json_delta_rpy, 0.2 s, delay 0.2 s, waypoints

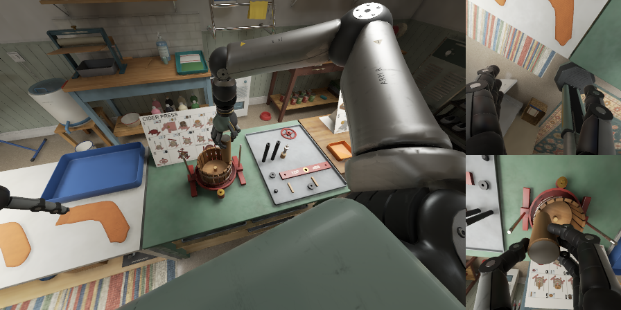R 556 -175 1112, 0 1 -100, -5 100 1, 37, tips 0 -28 144, 23 15 146, 0 28 147, -23 15 146. L 406 387 1218, -6 20 -98, 24 -95 -21, 126, tips 0 76 145, 23 -74 147, 0 -74 147, -23 -74 147. Base. Head -24 52. Camera 138 -15 1594, 55 -26 -79, -41 -91 1

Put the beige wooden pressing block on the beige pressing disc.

{"right": {"position": {"x": 55.8, "y": 51.8, "z": -30.0}, "rotation": {"roll": -0.5, "pitch": -0.3, "yaw": -0.1}, "grip": 0.19, "thumb": {"thumb_x": 0.0, "thumb_y": 25.5, "thumb_z": -9.8}, "index": {"index_x": 0.0, "index_y": -12.7, "index_z": -5.0}, "middle": {"middle_x": 0.0, "middle_y": -16.0, "middle_z": -4.1}, "ring": {"ring_x": 0.0, "ring_y": -12.6, "ring_z": -5.0}}, "left": {"position": {"x": -0.6, "y": 0.6, "z": 0.1}, "rotation": {"roll": -0.3, "pitch": 0.2, "yaw": -0.1}}, "base": {"forward": -0.1, "left": -0.1, "turn_left": 0.0}, "head": {"pan": 0.5, "tilt": -0.2}}
